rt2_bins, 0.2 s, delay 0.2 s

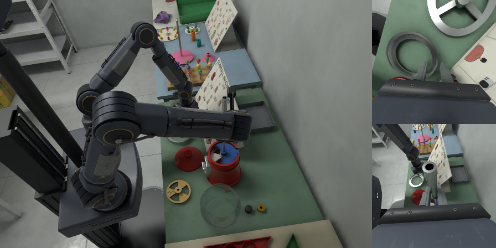R 529 -87 398, 14 75 -64, 98 -19 0, 16. L 457 231 54, -3 -2 -100, 94 34 -4, 32. Base. Camera 299 -638 1050, 11 65 -75, 96 -27 -10

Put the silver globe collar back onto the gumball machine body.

0 128 128 124 128 128 128 255 128 128 128 128 128 128 181 128 128 128
